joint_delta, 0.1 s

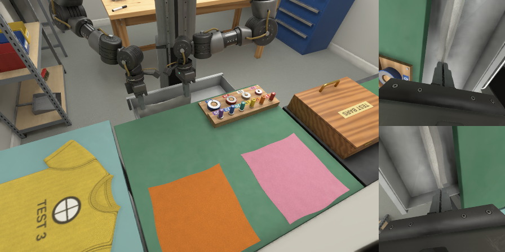R joints -11 28 -43 110 -17 -71 -42, 262 -176 808, 20 6 -98, 93 30 21, 2. L joints 11 13 -87 99 -11 -90 25, 200 19 808, 20 6 -98, -93 -30 -21, 2. Torso joints 945. Base. Camera 892 -68 1406, -64 10 -76, 12 99 2

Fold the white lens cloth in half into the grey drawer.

R506522452488555524492501 L506493470478509516520501 B500500500
